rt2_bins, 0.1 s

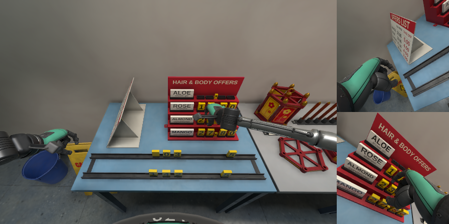R 520 -193 162, 21 -1 -98, 98 -5 21, 18, tips 15 22 124, 21 82 125, 5 28 93, -10 40 66, -22 39 59. L 346 378 186, 0 0 -100, -100 1 0, 5, tips 15 -39 124, 21 -82 125, 6 -37 72, -10 -40 66, -22 -39 60. Base. Head 0 46. Camera 83 0 668, 69 0 -72, 0 -100 0

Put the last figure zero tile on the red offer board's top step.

0 119 143 123 128 123 127 208 128 128 128 128 128 128 128 128 128 128 128 128 128 128 128 128 128 128 128 128 128 242 128 128 128 128 128 128 128 128 128 128 128 128 128 128 128 128 128 128 128 128
